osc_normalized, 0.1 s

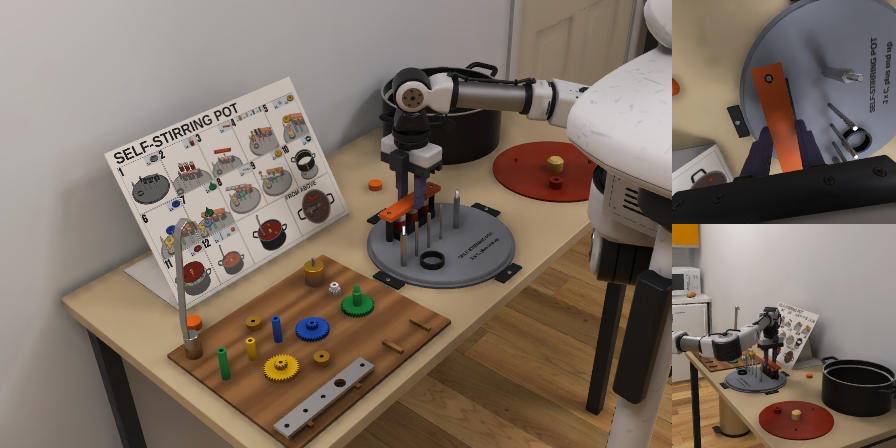R 716 -32 74, 0 1 -100, -99 -13 -1, 29. Base. Camera -193 831 835, 67 -50 -54, -63 -78 -6

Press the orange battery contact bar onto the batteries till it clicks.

[0.000, 0.000, 0.000, -0.001, 0.005, 0.006, 0.20, 0.000, 0.000, 0.000]
